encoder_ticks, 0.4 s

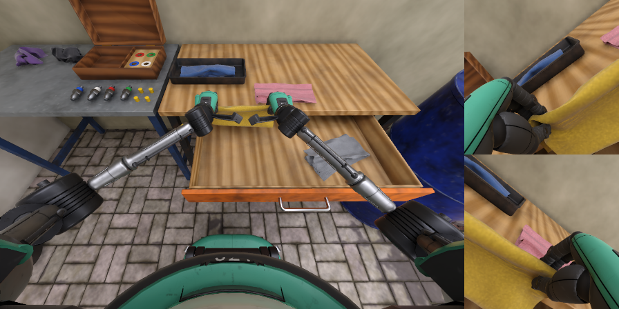R joints 32 33 -39 105 -8 -54 54, 617 -148 830, 48 0 -88, 88 1 48, 0, tips 15 46 124, 20 61 126, 5 59 127, -12 49 120, -28 54 109. L joints 46 30 -57 101 -9 -62 66, 618 70 831, 46 -1 -89, -89 0 -47, 0, tips 16 -45 122, 21 -58 127, 3 -52 124, -12 -48 122, -28 -50 109. Torso joints 220. Base. Head 0 49. Camera 142 0 1255, 54 0 -84, 0 -100 0
2416,2428,1599,3245,1962,1432,2658,0,15,46,124,20,61,126,5,59,127,-12,49,120,-28,54,109,2574,2384,1395,3193,1940,1343,2801,0,16,-45,122,21,-58,127,3,-52,124,-12,-48,122,-28,-50,109,220,0,0,2048,2049,2603

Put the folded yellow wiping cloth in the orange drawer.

2409,2422,1597,3229,1948,1449,2666,0,20,78,107,20,43,119,5,45,120,-12,49,119,-28,54,109,2567,2379,1393,3178,1926,1356,2810,0,19,-71,109,20,-34,117,5,-44,120,-12,-48,122,-28,-50,109,220,0,0,2048,2049,2603
